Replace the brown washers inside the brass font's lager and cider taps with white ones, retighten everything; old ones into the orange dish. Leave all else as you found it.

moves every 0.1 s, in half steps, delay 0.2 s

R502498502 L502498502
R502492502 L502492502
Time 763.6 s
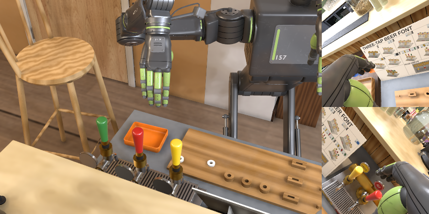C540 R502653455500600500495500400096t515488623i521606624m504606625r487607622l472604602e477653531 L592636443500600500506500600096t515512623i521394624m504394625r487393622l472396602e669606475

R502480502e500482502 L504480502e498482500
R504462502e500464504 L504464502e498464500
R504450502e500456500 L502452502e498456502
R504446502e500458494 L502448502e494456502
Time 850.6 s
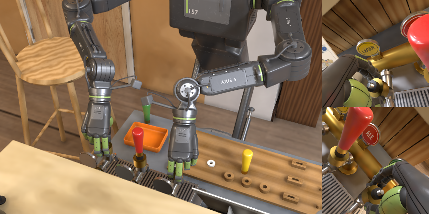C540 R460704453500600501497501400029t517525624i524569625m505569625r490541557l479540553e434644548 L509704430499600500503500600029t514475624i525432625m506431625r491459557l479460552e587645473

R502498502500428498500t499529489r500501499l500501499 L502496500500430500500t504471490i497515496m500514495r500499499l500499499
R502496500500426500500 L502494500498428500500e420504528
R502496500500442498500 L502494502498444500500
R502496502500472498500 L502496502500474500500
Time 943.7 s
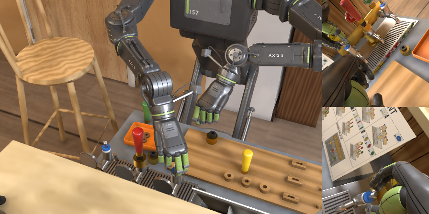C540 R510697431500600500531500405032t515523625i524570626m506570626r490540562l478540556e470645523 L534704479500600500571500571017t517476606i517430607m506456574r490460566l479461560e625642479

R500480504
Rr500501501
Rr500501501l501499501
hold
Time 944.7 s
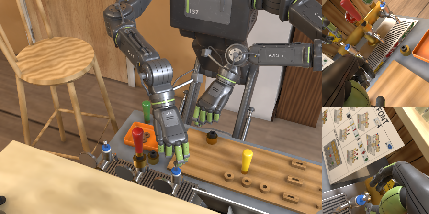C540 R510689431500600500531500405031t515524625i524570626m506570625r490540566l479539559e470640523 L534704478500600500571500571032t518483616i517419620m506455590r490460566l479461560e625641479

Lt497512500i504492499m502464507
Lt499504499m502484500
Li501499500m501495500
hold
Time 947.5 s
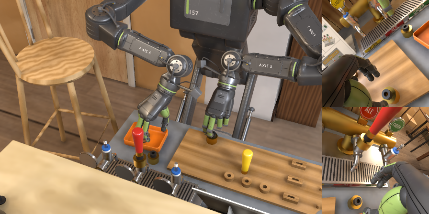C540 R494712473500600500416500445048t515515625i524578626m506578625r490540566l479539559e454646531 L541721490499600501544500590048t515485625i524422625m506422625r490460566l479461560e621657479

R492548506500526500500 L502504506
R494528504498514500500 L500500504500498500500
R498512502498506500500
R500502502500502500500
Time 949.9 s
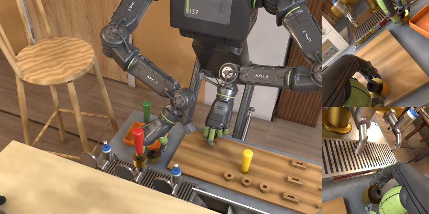C540 R493735473500600500406500467029t515526624i524570625m506571625r490540560l479540554e463662530 L542733491500600501542500591029t515475624i523431625m505430625r490460560l479461554e619664481

R486442499500480500500e468458504 L498418500498490500500r500499498l500499499e489462483
R482452497500470500500e461460512 L498402500498484500500e483460483
R478458497500464500500r499501499l500501499 L496398500500480498500e477460483
R476460497500462500500 L496398498500478498500r500499499l500499499e471456483
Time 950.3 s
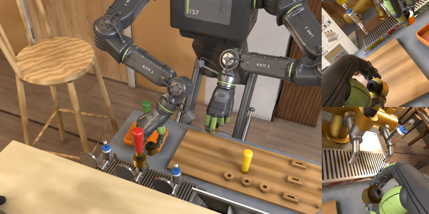C540 R491725473500600500410500457029t514526624i524570625m506571625r490541558l479541552e458655531 L542718491499600500537501593029t515475624i523431625m505430625r490459557l479460552e618658479

R476460497500462498500 L496398498500478500500e469452484
R478462497500462498500t504529490r500501499l500501499 L496396498500478500500e467438484
R478460495500462500500e477484515 L496396500500478498500t502470489r499499499l500499499e465406486
R476460495500462500500e462472530 L498398500500478498500e472380493
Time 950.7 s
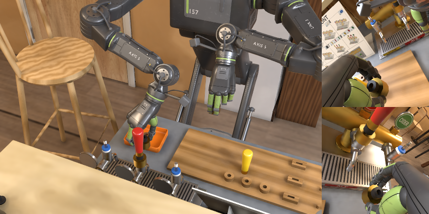C540 R486716471500600500426500433029t514526624i524570625m506571625r490541557l478542552e449647535 L541696490499600500522500598029t515475624i523431625m505430625r490458557l478459551e613649476

R476460497498462498500e462466532 L498396498500478498500e482372505
R478460499498464498500 L496396498500478498500e489374517
R478460497500462500500 L494398494500478500500e494376532
R476462495500462500500 L489402485500476500500e498386540
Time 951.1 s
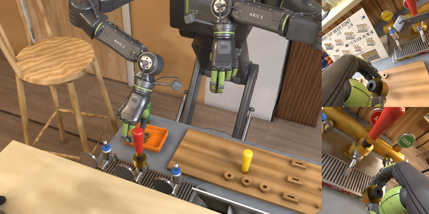C540 R482709470500600500445500416029t515526624i524570625m506570625r490542556l478542551e440640542 L541676489500600500508500600029t515475624i523431625m505430625r490458556l478458551e607625474

R478460495500462500500 L478418463500474500500e492402542
R478460497500462500500 L467438440500472500500e482420539
R476460495498462500500 L460462422500474500500e469450524
R476464493500462500500 L454484414500476500500e456486506
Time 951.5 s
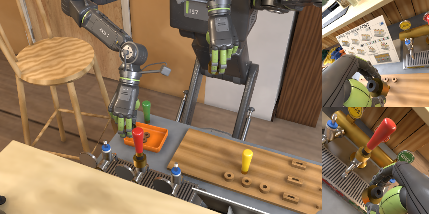C540 R476700469500600500475500403029t515526624i524570625m506570625r490542556l478542551e433635549 L537655483500600500487500599029t515475624i523431625m505430625r490458556l478458550e606600482

R478464491500462500500 L452498412498478500500
R481466489500462500500 L454510414498478500500
R479466487500462500500 L456524418498478500500
R479468485500462500500 L458538422498478500500
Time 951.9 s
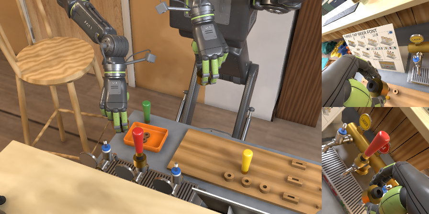C540 R471693467500600500504500400029t515526624i524570625m506570625r490542556l478542551e429631555 L527652464500600501469499595029t515475624i523431625m505430625r490458556l478458550e597594485

R479472481500462500500 L462554428498478500500e432540489
R477476477498460500500 L465566434498478502500e432544491
R479478473498460500500 L467572438498478502500t502471490i498516495r500499500e437564487
R479480473500462500500 L471574442498478500500
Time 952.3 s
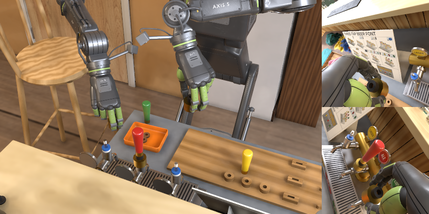C540 R466687462500600500532500405029t515526624i524570625m506570625r490542556l478542551e429630556 L518661447500600501453500588029t515475624i523431625m505430625r490458556l478458550e583601482

R479480473500464502500 L475570449498480500500
R483484477500468502500 L476560457498484500500
R489486485500476500500 L483544471500490500500
R494490492500486500500 L493526484498494500500
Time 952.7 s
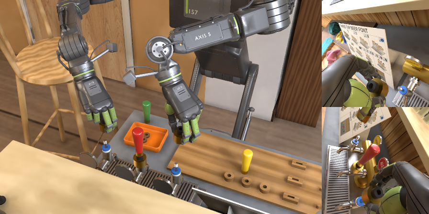C540 R460683455500600500557500418029t515526624i524570625m506570625r490542556l478542551e433634550 L511676434500600500439500579029t515475624i523431625m505430625r490457556l478458550e569614480

R500492498498494502500 L500510494498496502500
hold
hold
R502498502500500500500
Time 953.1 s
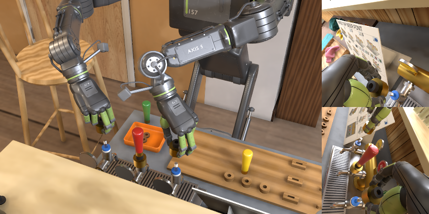C540 R459682453500600500564500423029t515526624i524570625m506570625r490542556l478542551e436635546 L509681430500600500436500576029t515475624i523431625m505430625r490457556l478458550e563621481

R502498500
hold
hold
hold
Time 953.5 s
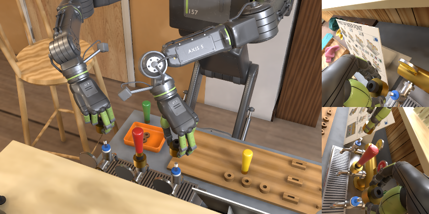C540 R459682453500600500564500423029t515526624i524570625m506570625r490542556l478542551e436635546 L509681430500600500435500576029t514475624i523431625m505430625r490457556l478458550e563621481

R504496504
R506496502 L506496502
R506496502
hold
hold
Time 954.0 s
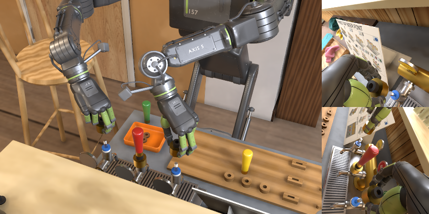C540 R459682453500600500564500423029t515526624i524570625m506570625r490542556l478542551e436635546 L509681430500600500435500576029t514475624i523431625m505430625r490457556l478458550e563621481

R502512502 L502512502
R502528502 L500530502
R500542502 L498544502
R500548502e504520496 L500548502
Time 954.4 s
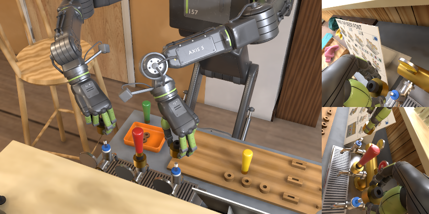C540 R460684453500600500564500423029t515526624i524570625m506570625r490542556l478542551e436636546 L509683430500600500435500576029t514475624i523431625m505430625r490457556l478458550e563621481

R502548502 L502546502
R504540502 L502540502
R504528502 L504530502e486514503
R504520504 L504522502e488510503
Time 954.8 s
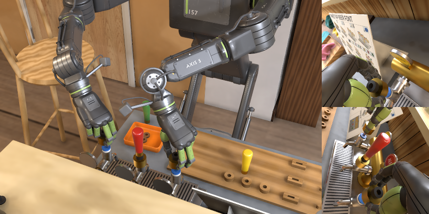C540 R459694453500600500564500423029t515526624i524570625m506570625r490542556l478542551e436640546 L509694430500600500436500576029t514475624i523431625m505430625r490457556l478458550e562628480

R502514502 L502512502e492514502
R502512502 L502512502
R504506502 L504506502
hold
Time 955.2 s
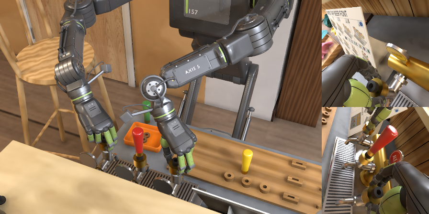C540 R459700453500600500564500423029t515526624i524570625m506570625r490542556l478542551e437643545 L509699430500600500435500576029t514475624i523431625m505430625r490457556l478458550e560630481

hold
hold
R502502502 L502504502
R502510502 L504512502
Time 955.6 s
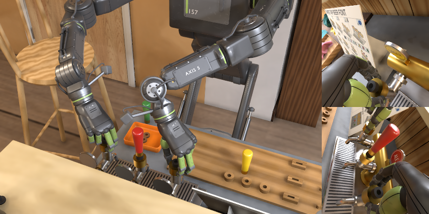C540 R459700453500600500564500423029t515526624i524570625m506570625r490542556l478542551e437644545 L509700430500600500435500576029t514475624i523431625m505430625r490457556l478458550e561631481

R502514502 L504514502
R502512502 L504512502
R502506502 L502506502
R502500502500504500500 L502500502500504500500
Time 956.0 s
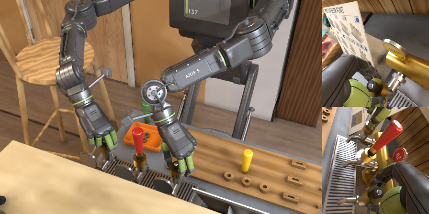C540 R459703453500600500564500423029t515526624i524570625m506570625r490542556l478542551e437645545 L509703430500600500435500576029t514475624i523431625m505430625r490457556l478458550e560633481

R504498502500528500500 L502498502500530500500
R504498502502556502500 L502498502500556500500
R504498502502566502500 L504498502500566500500e559476479
R502498502500566500500 L504498502500566502500
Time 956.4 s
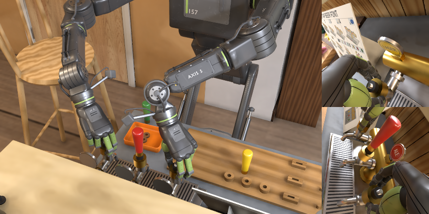C540 R459704453500600500552500415029t514526624i524569625m506570625r490542556l478542551e436645546 L509704430500600500448500585029t514475624i523431625m505430625r490457556l478458550e563632479

R502498502500566500500 L504498502502564502500
R502500502500568500500t505529490m499485495r500501500e506492490 L502498500502566500500e555492487
R502500502500576500500 L502498500500574500500
R502498500500584500500e521534477 L504498502500582502500e561498489
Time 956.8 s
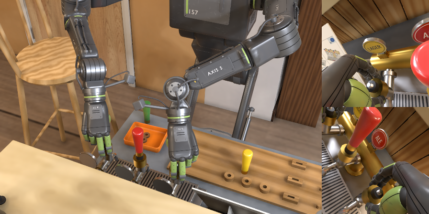C540 R460704453500600500505500400029t514525624i524569625m506570625r490542556l478542551e434637549 L509704430500600500495500600029t514475624i523431625m505430625r490457556l478458550e576628475

R502498500500580500500 L504498500500578502500
R502498500500574500500 L502500500500570500500e536498498
R500498500500568500500 L502500502500566500500
R500498502500566500500 L502498502500564500500
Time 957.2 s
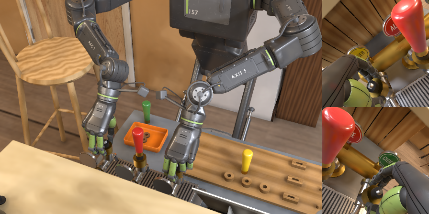C540 R460704453500600500449500414029t515525624i524569625m505570625r490543556l478542551e437641545 L509704430500600500551500586029t515475624i523431625m505431625r490457556l478458550e589627473

R500498500500562500500 L502498500500562502500
R502498500500560500500 L500498500500560502500
R502498502500558500500e554502461 L500498500500560500500e510568497
R500498500500564500500 L500498502498564500500e498584502
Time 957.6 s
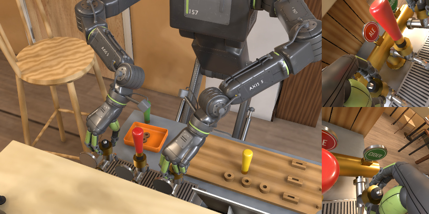C540 R460704453500600500415500448029t515525624i524569625m505569625r490543556l478542551e446643537 L509704430500600501585500553029t515475624i523431625m505431625r490457556l478458550e595630473

R502498500502568500500e574502456 L500496502498570502500e476582507
R502498502500556500500 L500498502500558502500
R502498502500526500500 L500498502500528500500
R500498504500506498500t502515496i499492498m500493498 Lt500484496i499508498m501507497
